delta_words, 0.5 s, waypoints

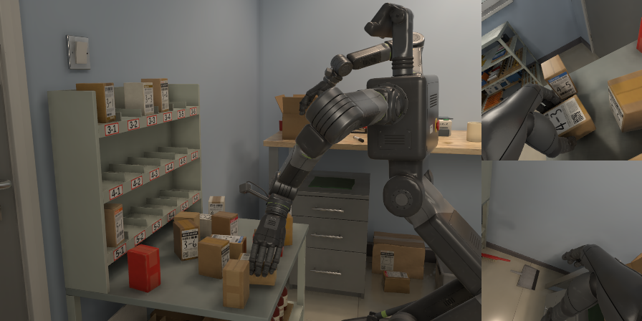R 310 167 1863, 0 100 0, -86 0 51, 96, tips 15 -12 123, 21 106 124, 4 106 125, -13 107 122, -28 104 102. L 36 490 1066, -20 98 4, 23 0 97, 45, tips 16 -15 124, 21 -75 125, 4 -75 125, -13 -74 122, -27 -73 109. Base. Camera 1237, 0 19 98, 100 1 0

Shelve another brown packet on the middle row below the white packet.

R right 1t500500500 L right 13 up 53 near 5 tipnear 10 cw 12 tipright 8 close 15t499485498i500509499m501505499r500502500l500502500 B500500500
